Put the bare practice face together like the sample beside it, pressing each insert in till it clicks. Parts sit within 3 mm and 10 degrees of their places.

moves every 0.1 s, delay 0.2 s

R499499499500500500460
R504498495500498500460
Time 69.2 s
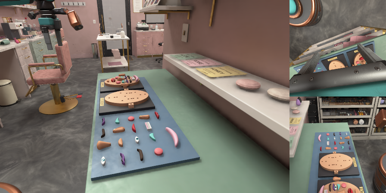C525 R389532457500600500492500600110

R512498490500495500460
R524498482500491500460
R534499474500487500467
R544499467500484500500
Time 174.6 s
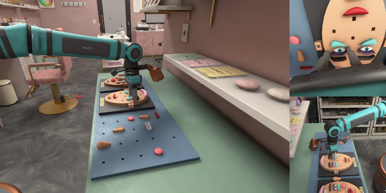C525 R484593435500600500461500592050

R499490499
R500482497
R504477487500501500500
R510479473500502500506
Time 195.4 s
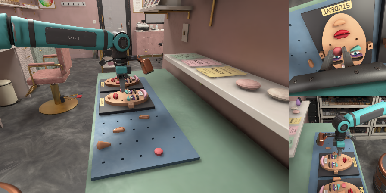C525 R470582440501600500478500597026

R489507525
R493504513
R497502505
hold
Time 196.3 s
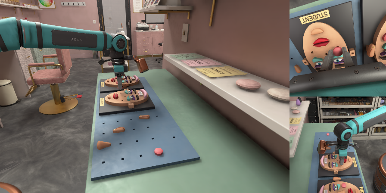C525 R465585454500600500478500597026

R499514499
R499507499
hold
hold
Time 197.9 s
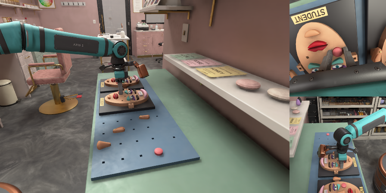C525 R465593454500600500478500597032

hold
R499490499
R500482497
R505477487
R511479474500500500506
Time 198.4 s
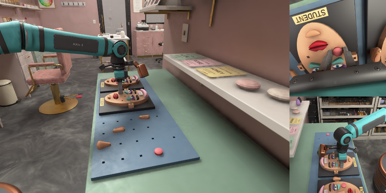C525 R465590454500600500478500597032

R519486458
R524492447
R527496441
R528497439
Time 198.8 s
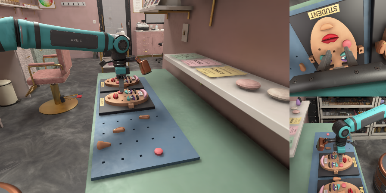C525 R469585444500600500478500597038

R528498439
R528499438
R528499438
R529498438
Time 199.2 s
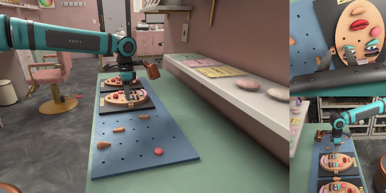C525 R479585423500600501478499597038

R529498438
R528498438
R528498438
R528498439
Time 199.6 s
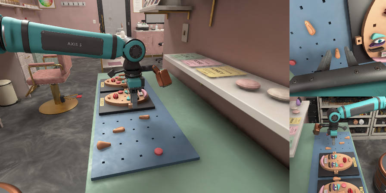C525 R488585401500600501478499597038

R529499439
R528502439
R528505439
R527508440
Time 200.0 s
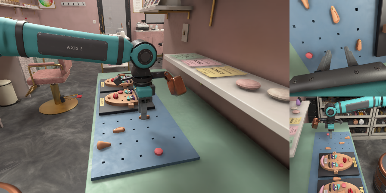C525 R498585380500600501478499597038

R525512445
R522516452
R516519465
R510519477
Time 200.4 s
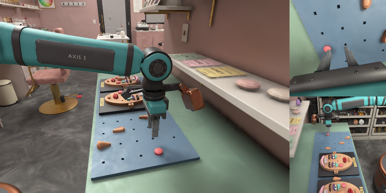C525 R507588360500600501478499597038

R504513489
R501506495
hold
hold
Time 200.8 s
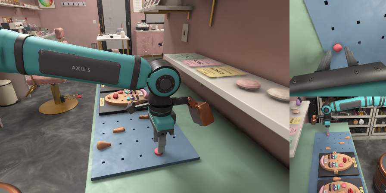C525 R510595351500600501478499597038

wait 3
R499499501
R499499502
hold
hold
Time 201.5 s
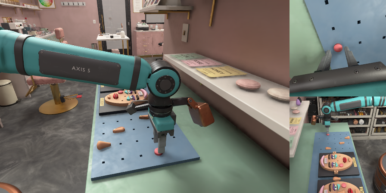C525 R510595351500600500478500597038

hold
R499506499
R499513499
R499517499
R499514500
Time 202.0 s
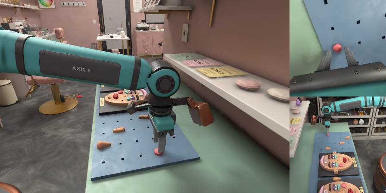C525 R510595352500600500478500597038

hold
R499502500
hold
hold
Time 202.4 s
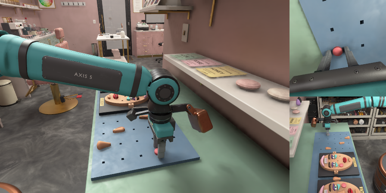C525 R510601352500600500478500597038

R499499500500500500462
hold
hold
hold
hold
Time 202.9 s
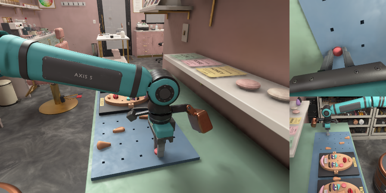C525 R510601352500600500478500597027

hold
R499489500
R499479501
R495466507
R490462516
R482462531
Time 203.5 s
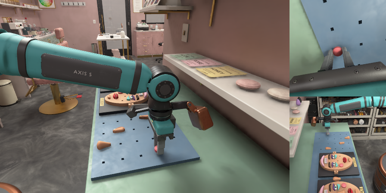C525 R510595352500600500478500597026

R476467543
R470476553
R468484557
R467492560
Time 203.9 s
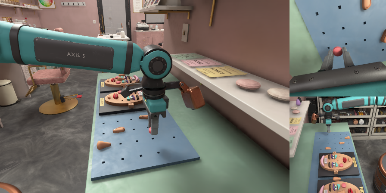C525 R504585363500600500478500597026

R467496560
R467499560
R466499560
R466498560
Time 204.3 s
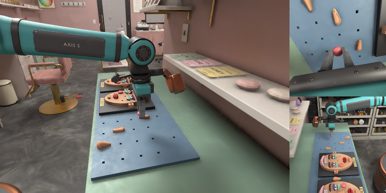C525 R494582384500600500478500597026

R466498560
R467498559
R467499558
R469501555
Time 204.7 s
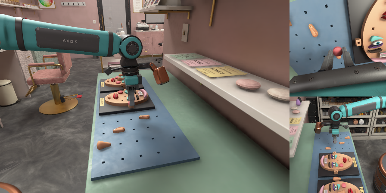C525 R483582406500600500478500597026

R472503550
R478506539
R484507528
R490506514
